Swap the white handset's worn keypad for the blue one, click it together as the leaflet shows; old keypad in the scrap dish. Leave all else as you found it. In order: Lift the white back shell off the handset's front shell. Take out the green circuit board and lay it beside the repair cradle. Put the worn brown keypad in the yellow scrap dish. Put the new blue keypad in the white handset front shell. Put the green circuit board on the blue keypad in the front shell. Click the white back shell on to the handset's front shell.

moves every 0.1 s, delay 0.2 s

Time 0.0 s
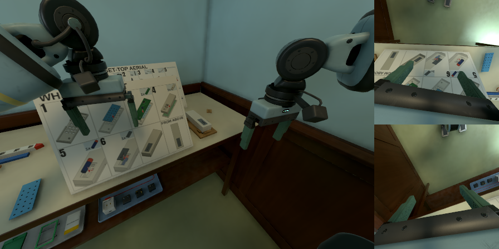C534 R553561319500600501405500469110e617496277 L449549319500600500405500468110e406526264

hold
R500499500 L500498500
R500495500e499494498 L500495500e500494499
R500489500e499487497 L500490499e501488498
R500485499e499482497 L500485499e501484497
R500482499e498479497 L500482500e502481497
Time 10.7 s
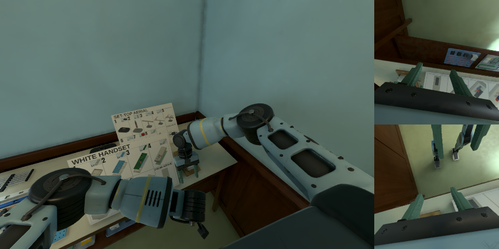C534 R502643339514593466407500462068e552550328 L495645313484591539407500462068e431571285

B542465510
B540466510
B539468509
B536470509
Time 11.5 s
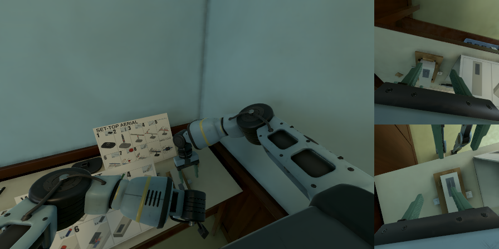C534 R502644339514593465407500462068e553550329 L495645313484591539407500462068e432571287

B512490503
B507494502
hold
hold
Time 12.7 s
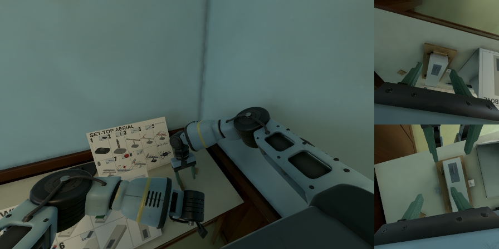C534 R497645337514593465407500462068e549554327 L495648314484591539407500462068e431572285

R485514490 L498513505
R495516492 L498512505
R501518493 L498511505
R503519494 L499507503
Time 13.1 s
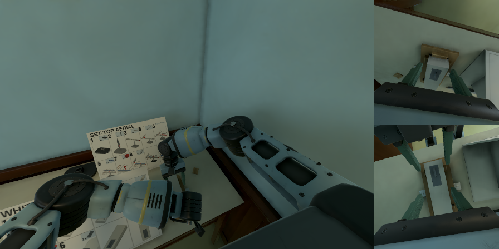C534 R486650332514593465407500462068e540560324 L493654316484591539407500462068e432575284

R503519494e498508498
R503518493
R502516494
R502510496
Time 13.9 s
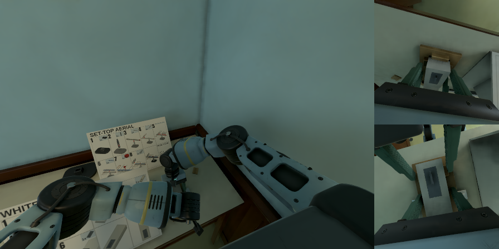C534 R487662328514593465407500463068e538567323 L493657317484591539407500462068e432577283

R500500500500500500460 L500500500500500500460
R500500500500500500460 L501500500500500499460
R500500500500500500490 L501500500500500500490
R500500500500500500490 L501500500500500500490
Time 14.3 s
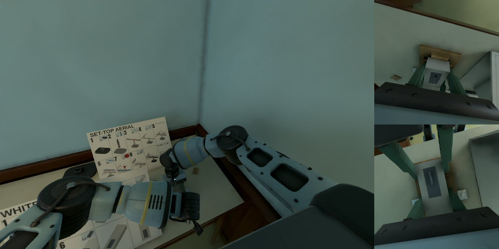C534 R487662328514593465407500463052e539567323 L493657318484591539407499462051e432576284

R500500500500500500490 L501500500500500500490
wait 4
R500502500 L501498500
R500504501 L501495500
R501506501 L501493500
R501508501 L501491500
R501511501 L501489500
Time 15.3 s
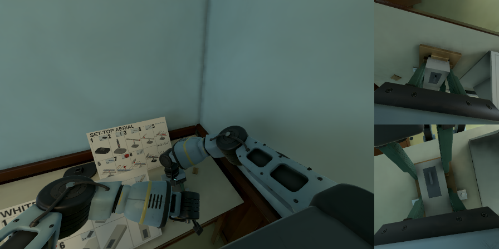C534 R487662328514592465407500463052e538567323 L492657318484591538407499462051e432576284

R501513501 L502487500
R501515501 L502485500502500500500
R502518501 L503484500
L503485500
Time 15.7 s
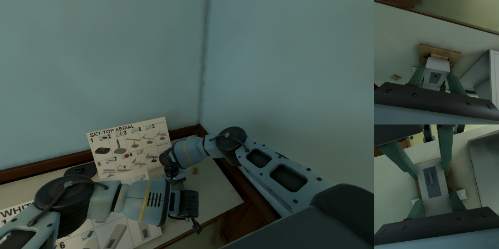C534 R487662328514592463407500463052e538568323 L492656318484591538407500462051e431576284

R502518500
hold
L503487499
R502516500
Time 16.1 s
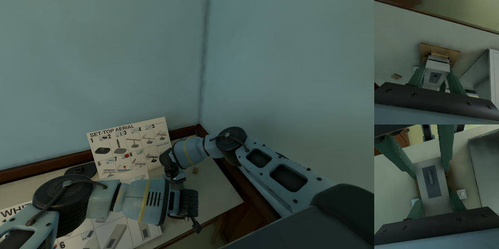C534 R486662328514592464407500463052e538568323 L492655318485591538407500462051e430575284

R502513500 L503490499
R502510500 L503493499
R502507500 L503496499
R502504500501500500514 L503498499
L502499500
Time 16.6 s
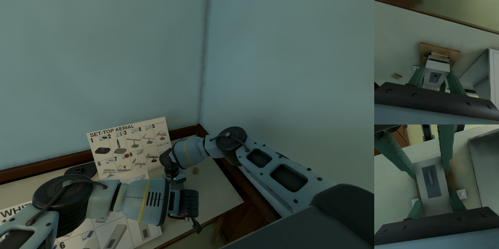C534 R487662328514592464407500463052e538568323 L492655318484591538407500462051e431575284

L501499500
R498502498
R498500499 L499499500
R497490503 L499497500
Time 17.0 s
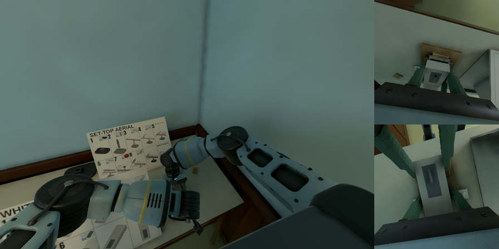C534 R487663328514593465407500463065e539567323 L493655318484591539407500462051e431575284

R495476508 L499494500
R495464512e499477504 L500492500
R495461513e498475504 L500492500
R495466511 L500493500
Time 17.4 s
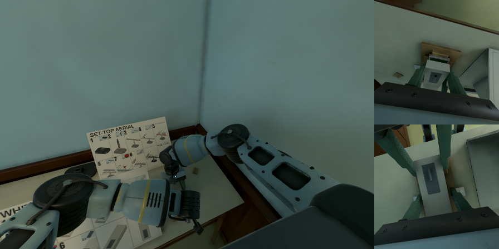C534 R486658330514593466407500463066e539565323 L493653317484591539407500462051e431574284

R496476508 L500495498
R498487505 L503497488
L507499475
R500500499 L510500463500501501500
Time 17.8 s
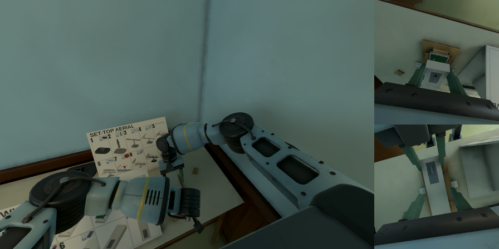C534 R484643334514593465407500463066e539556325 L493650317484591539407500462051e430573285

L511497456
L511486457499499500500
L510474463498496499500
L509462473497493499500e506494502
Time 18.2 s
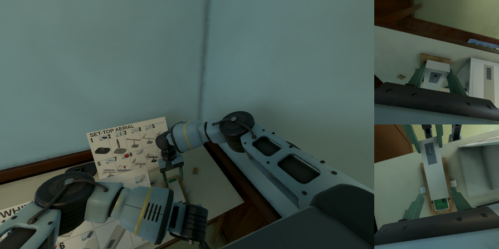C534 R484642335514593465407500463066e539555325 L497649303484590540407500463051e433574284

L506456482496491499500
R500501500 L502453485496490499500e504479506
L498453485497489499500e504461509
L490456484497488499500e499449509
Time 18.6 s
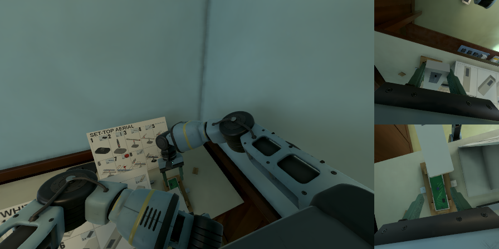C534 R484642335514593465407500463066e539555325 L500634290483592535411500455051e435572285

R500501500501500500460 L482460484497486499500e492445505
R501508499506500502500 L473465484497484498500e483447500
R502514499513500505500 L467469485498483498500e473461496
R502517497516500506500 L464474485498483499500e469469493
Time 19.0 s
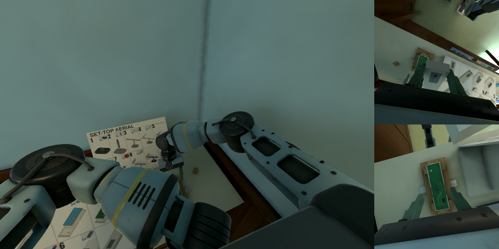C534 R484643335514593466407500463059e539556325 L496615283480594527420500440051e434552288

R502516497516500506500e513493503 L465478486498484499500e469469490
R502516497515499506500e513499503 L470482489498487499500e472477490
R502515497514499506500e512503502 L479487493499491500500
R501509498509500504500e507503501 L489493497499495500500
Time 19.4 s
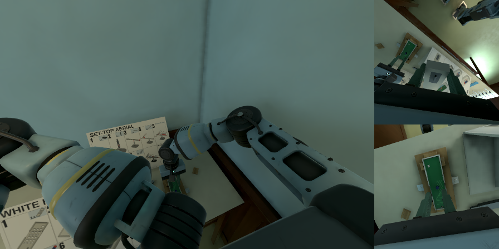C534 R485649334506599487407501463026e545552326 L482603276477595520437501422051e422536285

hold
hold
R500501500
R500501500
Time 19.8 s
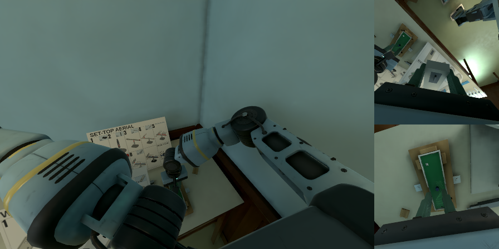C534 R485653333500600500407500463026e548552327 L476599275476596516444500417051e415533283

R499506498
R499512497
R499512498
R499509500
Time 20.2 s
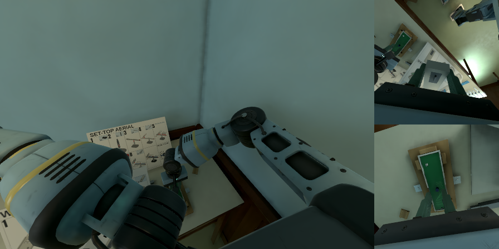C534 R485654333500600500407500462026e547553327 L476600275476596516444500417051e416533283

R500509500
R500508500e500510499
R500505500
hold
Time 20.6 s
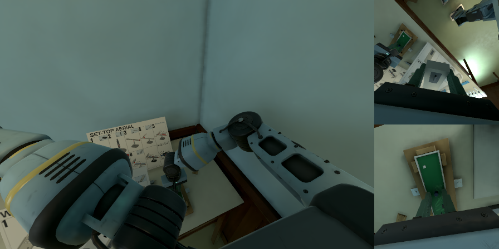C534 R484658332500600500407500463026e546557326 L476600275476596516444500417051e416533283

hold
R500502500499500499496
hold
R501501500500501500496
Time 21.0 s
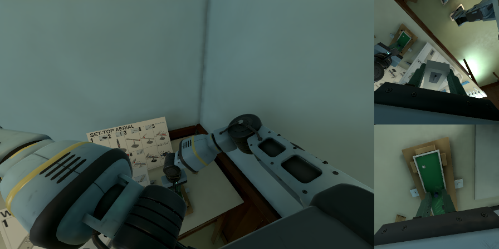C534 R484660332500600500407500463026e547559326 L476600275476596516444500417051e416533283

R502501500501501500496
R502501500501500499496
R500500500500499500496
R499500500500500500496
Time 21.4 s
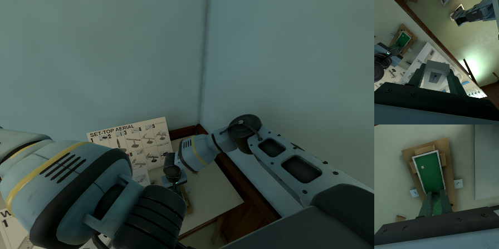C534 R485660332500600500407500463018e547559326 L476600275476596516444500417051e416533283

R500500500500500500496
R500500500500500500497
R500500500500500500497
hold
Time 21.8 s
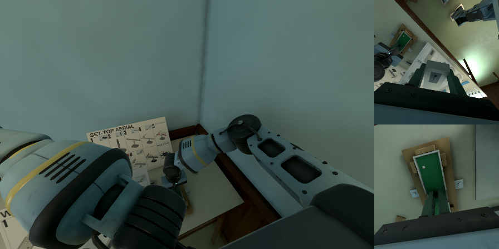C534 R484660332500600500407500463010e547559326 L476600275476596516444500417051e416533283

hold
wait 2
R500496500
R500491501
R501486503
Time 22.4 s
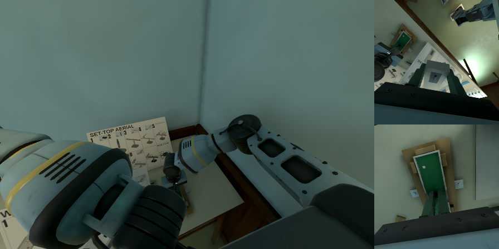C534 R484660332500600500407500463009e547559326 L476600275476596516444500417051e416533283

R503484508
R508489524
R513495540
R516499547e507505501
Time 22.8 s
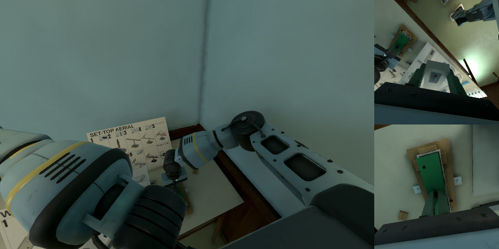C534 R485654334500600500407500463009e549556327 L476600275476596516444500417051e416533283

R516500549e503507500
R515504547e499513499
R513510542e494518497
R507519526e490521495
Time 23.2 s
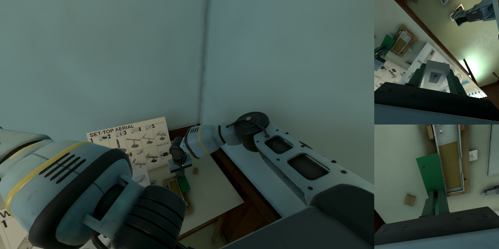C534 R491653353500600500407500463009e552558327 L476600274476596516444500417051e416533283

R503525511e490520494
R500521502e492515495
R500514500e495510496
R499506500
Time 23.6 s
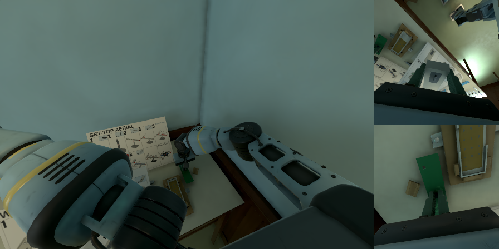C534 R495661365501600499407500463009e548566325 L476599274476596516444500417051e416533283

R499503499501500501517
hold
R500500500500500500500
hold
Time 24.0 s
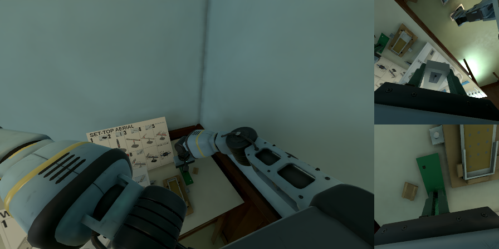C534 R495665365500600500407500463013e547569324 L476599274476596516444500417051e416533283

R500500500
hold
hold
R500487500
R499476497500500500522
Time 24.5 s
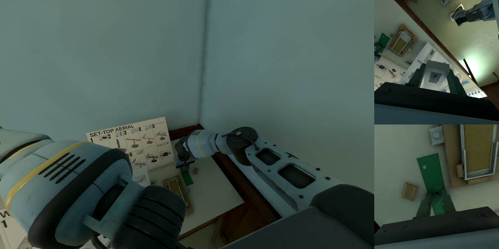C534 R495665365500600500407500463026e547569324 L476599274476596516444500417051e416533283

R495476485
R490485470
R486492461e501483502
R484498457e495487501
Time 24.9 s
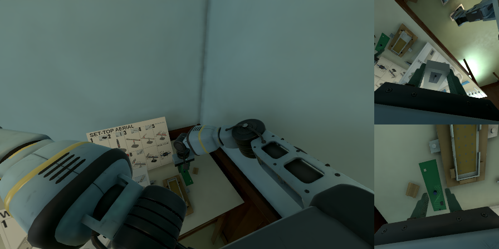C534 R493656361500600500407500463047e550563326 L476599274476596516444500417051e416533283

R484501457e493492500
R486503460e492496500
R488500470
R492501478
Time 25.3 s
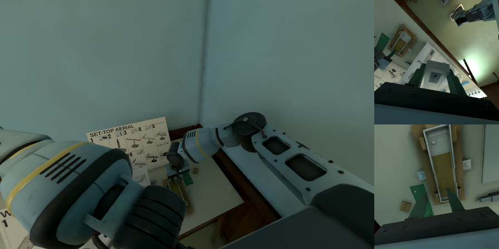C534 R487655343500600500407500463048e550557327 L476600275476596516444500417051e416533283

R496500489
hold
hold
hold
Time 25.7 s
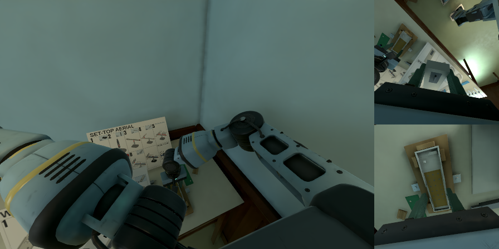C534 R484655335500600500407500463048e547556327 L476600275476596516444500417051e416533283

R500507500500501499500
R499512500
R499512499
R500508500
R501507501
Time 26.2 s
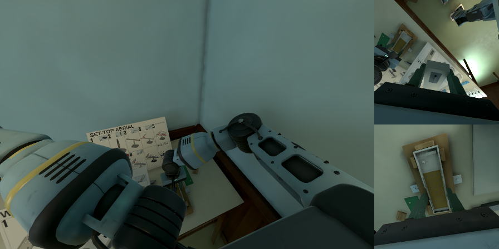C534 R483657334500600500407500463048e546558326 L476600275476596516444500417051e416533283

R501506501
R500504500
hold
R500502499500500500497
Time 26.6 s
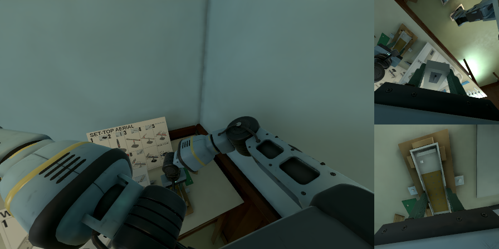C534 R483661335500600500407500463048e545561326 L476600275476596516444500417051e416533283

hold
R500502500500500500497
hold
R500502500500500499497
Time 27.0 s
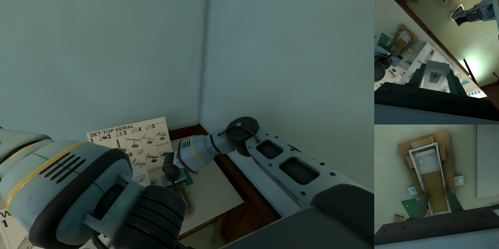C534 R483661335500600500407500463044e546561326 L476600275476596516444500417051e416533283

hold
R501502500500500500497
hold
R500502500500500499497
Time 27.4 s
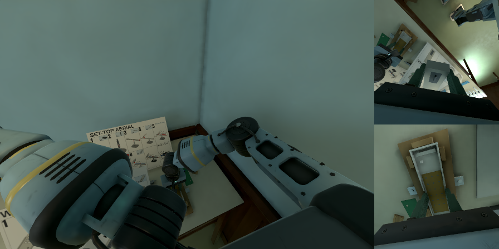C534 R483661335501600500407501463041e545561326 L476600275476596516444500417051e416533283

hold
hold
R501497499500500500500
R501492499
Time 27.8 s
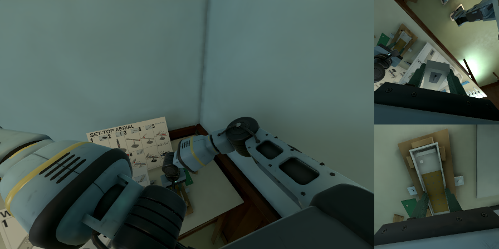C534 R483661335501600500407500463041e545561326 L476600275476596516444500417051e416533283

R500484500e502486502
R500477502
R501469513500500500497
R503464524
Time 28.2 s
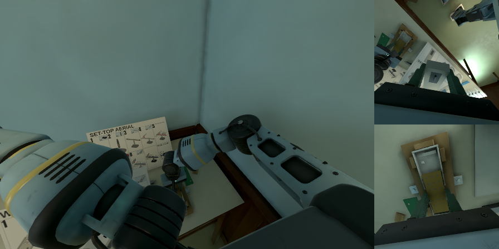C534 R483659334500600500407500463041e546558326 L476599274476596516444500417051e416533283

R504464533
R505465538e506485501
R505467539e502487500
R504467540500500501500e500490500
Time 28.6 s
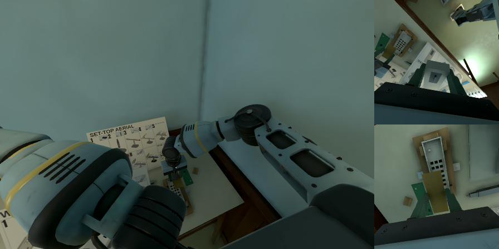C534 R485643344500600500407500463041e550550327 L476599274476596516444500417051e416533283

R504468538e498492500
R504471534e495494499
R504477527e493496499
R502482520e494497499
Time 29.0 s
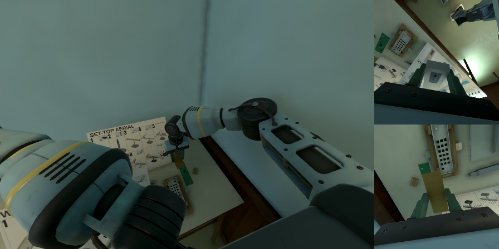C534 R487629361500600500407500463041e551545327 L476600274476596516444500417051e416533283

R501492510e496499500
hold
hold
hold
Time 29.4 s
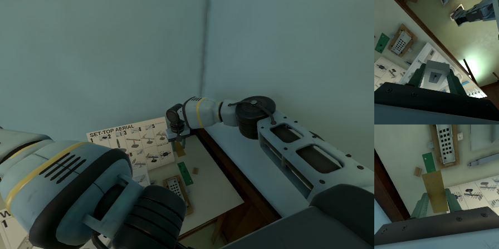C534 R488621370500600500407500463041e548544327 L476600274476596516444500417051e416533283

hold
hold
R500501500
hold
hold
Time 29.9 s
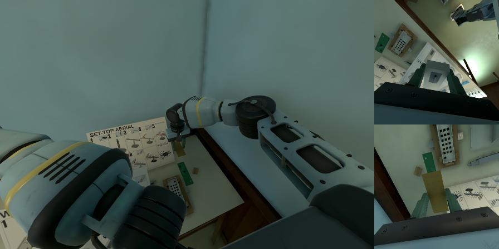C534 R488621370500600500407500463041e548544327 L476599274476596516444500417051e416533283

hold
B500501501
B501504504
B502508509
B503512515
B503516520
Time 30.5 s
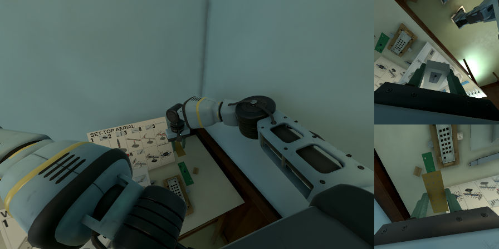C534 R488621370500600500407500463041e548544327 L476599274476596516444500417051e415533283

B504519524
B505522528
B506526533
B507529536
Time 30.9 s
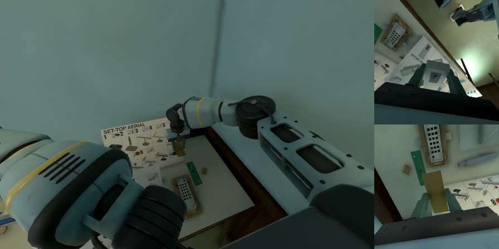C534 R488621370500600500407500463041e548544327 L476599274476596516444500417051e416533283

B507531539
B508533541
B508535544
B508537546
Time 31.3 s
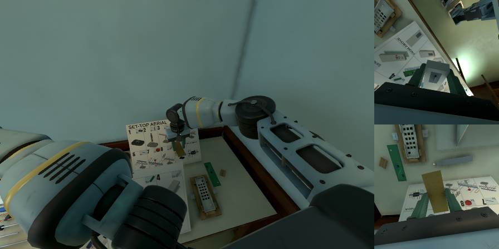C534 R488621370500600500407500463041e548544327 L476599274476596516444500417051e416533283

B508538547
B508538548
B508538548
B508538548
